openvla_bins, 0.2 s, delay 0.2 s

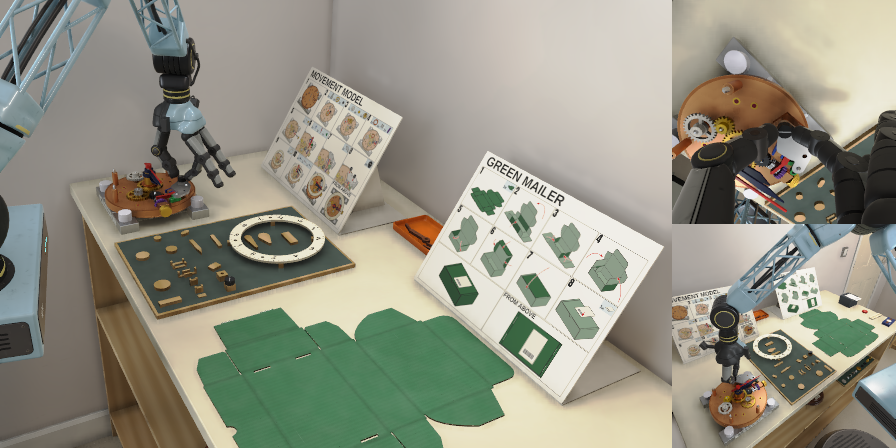R -369 -127 1714, -5 88 47, 95 19 -24, 15, tips 0 -19 176, 30 114 166, 0 19 178, -30 111 167. Base. Camera 804, 5 -88 -47

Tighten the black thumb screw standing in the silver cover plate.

128 128 128 132 62 92 41 128 126 128 128 128 128 128 130 128 128 128 128 128 128 128
